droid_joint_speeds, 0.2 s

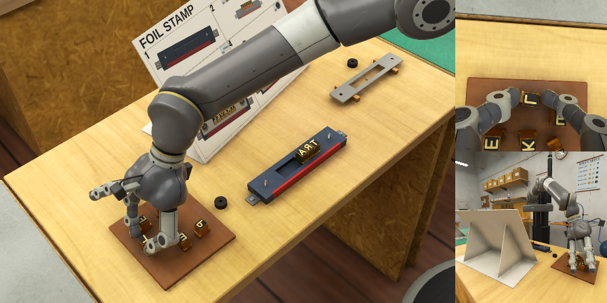R joints -54 78 3 43 6 45 27, 489 729 45, 2 42 -91, 100 5 5, 25, tips 0 -26 176, 30 125 157, 0 23 178, -30 124 157. Torso joints 911. Camera -109 920 882, 58 -38 -72, -61 -79 -7

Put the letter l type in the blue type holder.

[-0.01, 0.03, -0.01, -0.04, -0.01, 0.02, 0.00, 0.84, 0.000, 0.000, 0.000, 0.000, 0.000, 0.000, 0.000, 0.000, 0.000, 0.000, 0.000, 0.000, 0.000]
